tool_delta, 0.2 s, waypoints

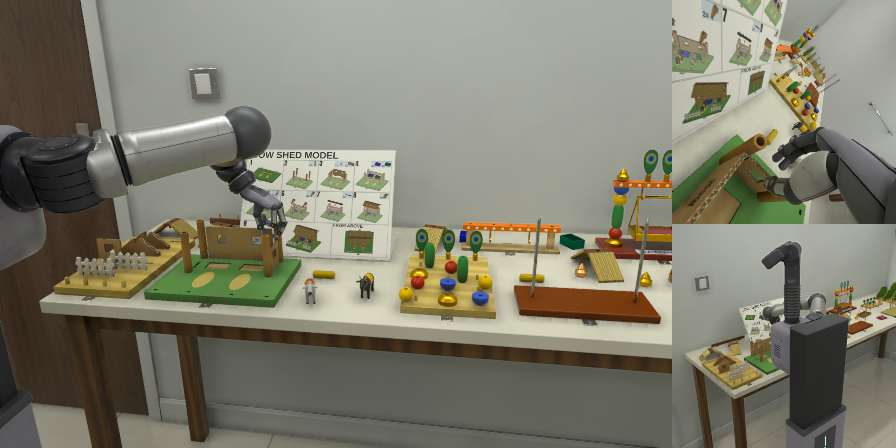R -163 409 1185, 0 100 -1, 97 0 -25, 16, tips 12 25 104, 20 54 105, 6 54 105, -8 34 55. Base. Camera 1296, -1 32 95, 100 3 0

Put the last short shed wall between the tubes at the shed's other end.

R496463474500500483501t500499500i501500500m500500499r500500500
